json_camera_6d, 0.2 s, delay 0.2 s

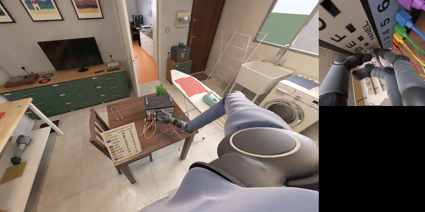R -38 79 1134, -85 -32 42, -26 95 20, 0, tips 0 -11 167, 15 13 177, -15 -25 119. Base. Camera 1738, 0 -72 -69
{"arm": {"position": [-0.038, 0.079, 1.134], "rotation": [0.462, -0.061, 0.885, -0.257, 0.946, 0.199], "gripper": 0.000, "thumb": [0.000, -0.011, 0.167], "index": [0.015, 0.013, 0.177], "middle": [-0.015, -0.025, 0.119]}, "base": [0.000, 0.000, 0.000]}

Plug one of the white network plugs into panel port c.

{"arm": {"position": [-0.038, 0.079, 1.136], "rotation": [0.462, -0.061, 0.885, -0.257, 0.946, 0.199], "gripper": 0.000, "thumb": [0.000, 0.000, 0.161], "index": [0.015, -0.003, 0.170], "middle": [-0.015, -0.025, 0.119]}, "base": [0.000, 0.000, 0.000]}
